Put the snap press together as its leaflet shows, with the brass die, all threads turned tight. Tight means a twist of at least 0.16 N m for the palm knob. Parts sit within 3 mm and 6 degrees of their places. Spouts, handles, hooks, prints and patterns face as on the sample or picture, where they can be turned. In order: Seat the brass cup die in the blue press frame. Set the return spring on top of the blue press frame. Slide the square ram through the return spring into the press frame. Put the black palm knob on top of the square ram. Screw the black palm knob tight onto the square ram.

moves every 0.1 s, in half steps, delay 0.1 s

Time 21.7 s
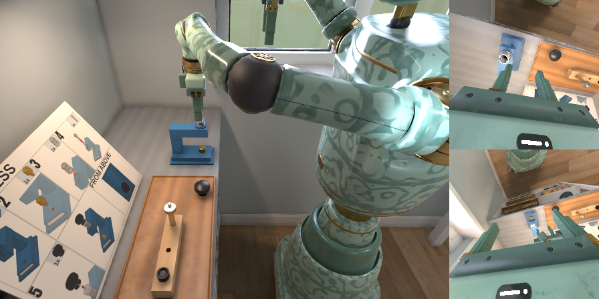C538 R530551427500600500493500400110e551511495 L485600414500600501500501400048e515548350

L480502398
L478508398
L478510398
L480514398498500500500
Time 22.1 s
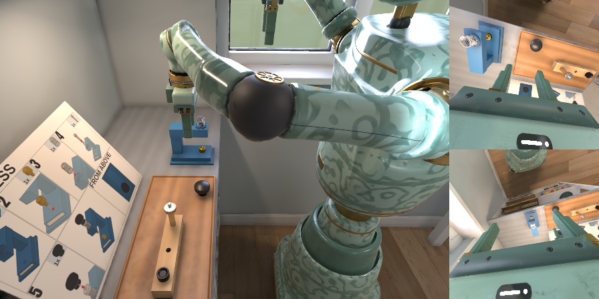C538 R530551427500600500493500400110e551511495 L479601390500600501500501400048e515549326

L482518401
L482520401
L481526404
L481536406
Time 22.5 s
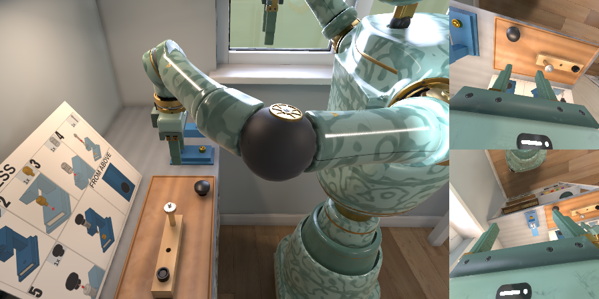C538 R530551427500600500493500400110e551511495 L475605371500600501500501400048e518552315

L483548419498500500500
L487554434
L492546454
L496530471
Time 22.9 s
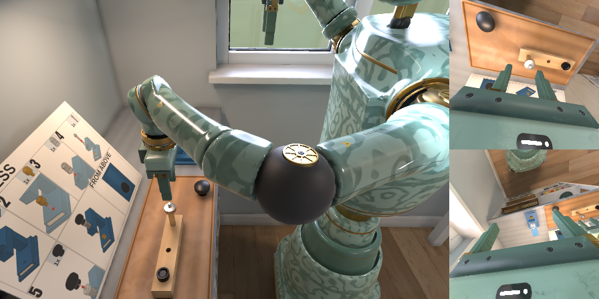C538 R530551427500600500493500400110e551511495 L471616354500600500500500400048e523560303

L498514488
hold
hold
hold
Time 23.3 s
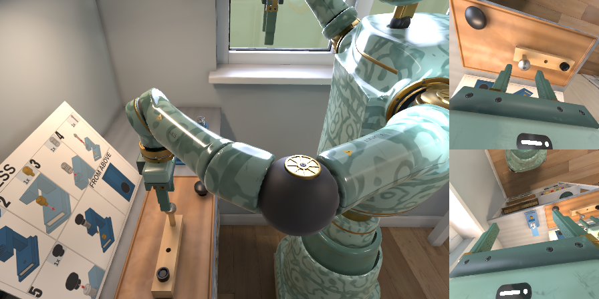C538 R530551427500600500493500400110e551511495 L471618352500600500500500400048e523561302

hold
hold
L502514500
L504528501
L504534499
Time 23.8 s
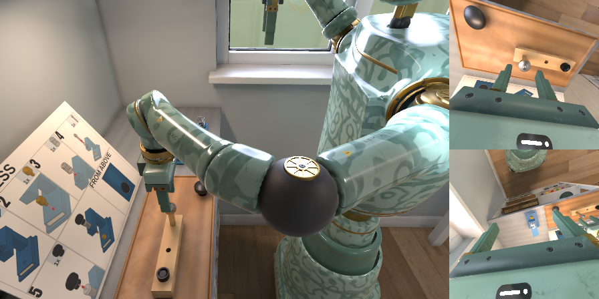C538 R530551427500600500493500400110e551511495 L471621353500600500500500400048e523563302

L502534500
L502530500
L502526500
L502514500
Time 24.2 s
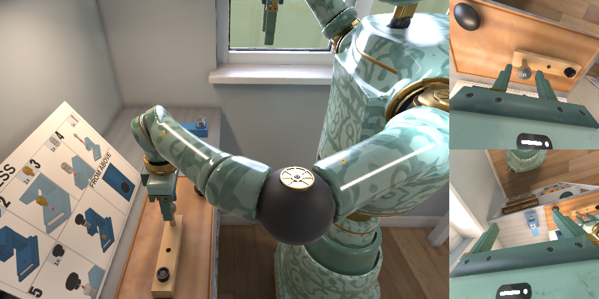C538 R530551427500600500493500400110e551511495 L471628353500600500500500400048e523566302

hold
hold
L500498500500500500460
L500498500500500500460
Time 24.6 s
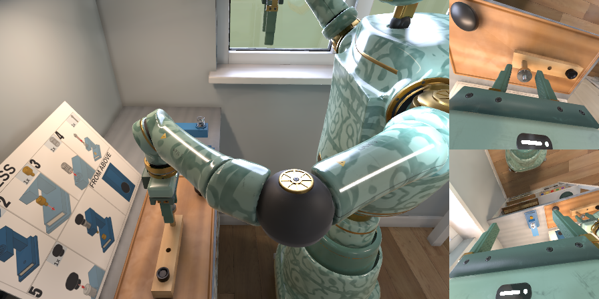C538 R530551427500600500493500400110e551511495 L471628353500600500500500400028e523567302

L500500500500500500472
hold
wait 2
L502482500
L502462500
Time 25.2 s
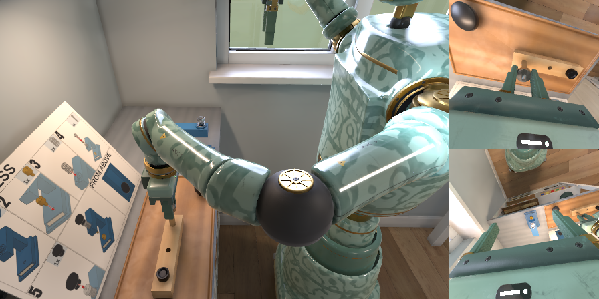C538 R530551427500600500493500400110e551511495 L471628353500600500500500400026e523566302

L500448500
L502444502
L503442510
L505446523
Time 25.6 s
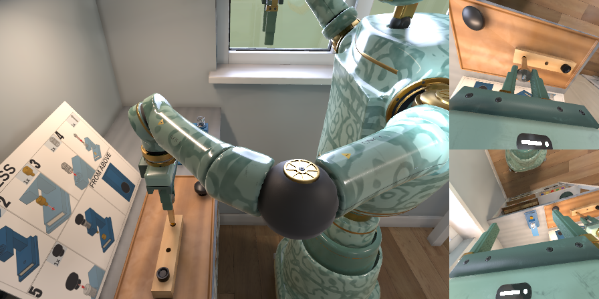C538 R530551427500600500493500400110e551511495 L471619353500600500500500400026e523562302

L509450552
L514454577
L516456591
L515458595
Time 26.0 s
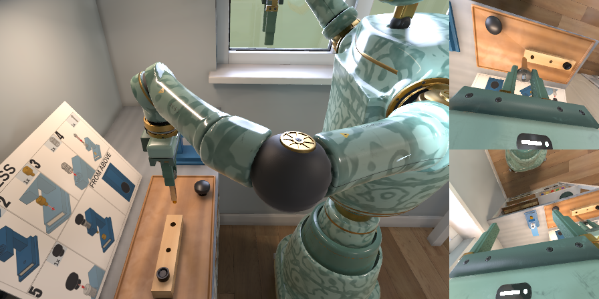C538 R530551427500600500493500400110e551511495 L473609363500600500500500400026e520555308

L517460595
L517462595502502502500
L517462595
L519462598
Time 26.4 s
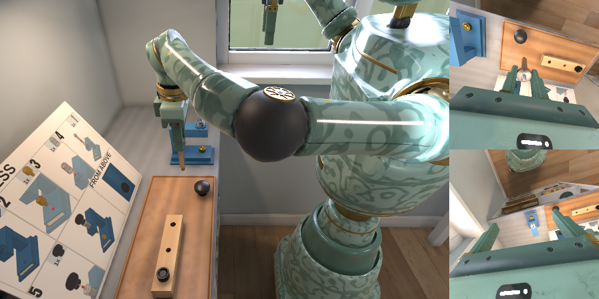C538 R530551427500600500493500400110e551511495 L477599385500600500499500400026e516547327

L519462596
L517464595
L517464597
L517468595
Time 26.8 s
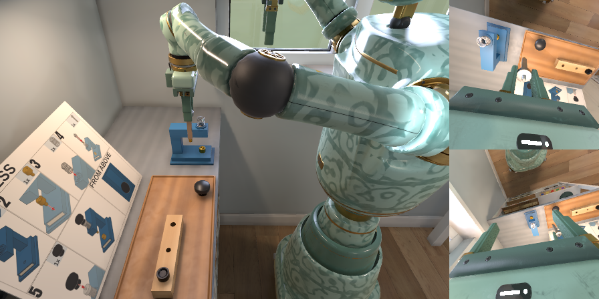C538 R530551427500600500493500400110e551511495 L480593403500600500499500400026e515542340

L518476591
L516486585
L513498564
L509506540
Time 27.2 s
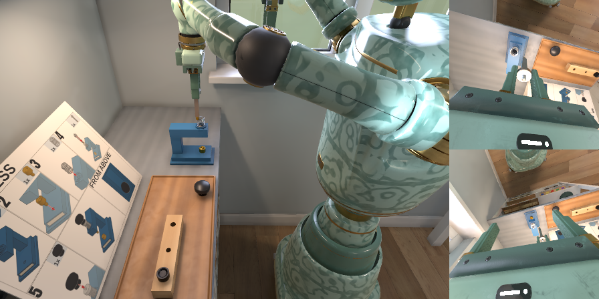C538 R530551427500600500493500400110e551511495 L484588425500600500499500400026e519540363

L504506517
L501502504
hold
L502498500
